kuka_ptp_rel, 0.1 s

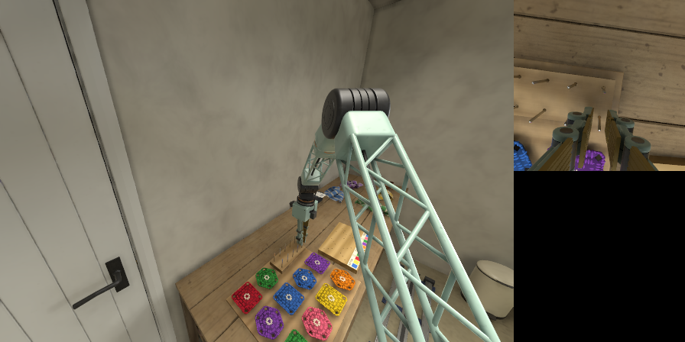R joints 3 45 97 0 38 -47, 847 -41 82, 0 0 -100, 70 -72 0, 20. Torso joints 125. Base. Camera 73 210 776, 94 0 -34, 0 -100 0

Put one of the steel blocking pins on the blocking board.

GRIP(0.0)
